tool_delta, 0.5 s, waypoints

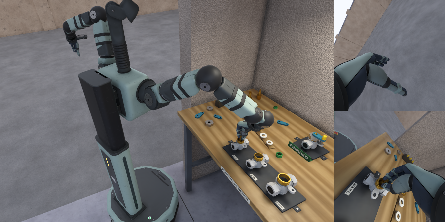R 308 721 763, 0 100 0, -27 0 96, 2, tips 13 32 104, 20 49 106, 5 43 104, -8 36 47. L -648 506 1458, -2 100 2, 42 3 -91, 81, tips 13 10 103, 18 -89 104, 3 -89 105, -11 -90 102. Base. Camera 810, -4 58 81, 100 7 0

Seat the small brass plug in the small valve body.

R499500499500500500498t501512495i499493498m500499500r499501499 L500500500 B500500500
